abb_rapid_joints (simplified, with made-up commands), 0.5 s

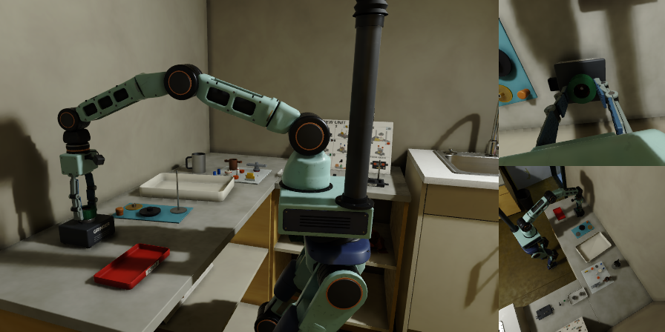R joints -2 63 -4 51 4 67 1, 701 0 99, 0 0 -100, 5 100 0, 57. Torso joints 377. Camera 81 944 494, 11 -96 -24, -99 -12 1
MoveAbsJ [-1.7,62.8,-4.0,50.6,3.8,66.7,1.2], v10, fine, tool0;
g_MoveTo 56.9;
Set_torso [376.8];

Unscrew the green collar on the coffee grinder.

MoveAbsJ [3.7,63.1,8.8,50.4,-8.3,67.4,-61.5], v150, fine, tool0;
g_MoveTo 42.2;
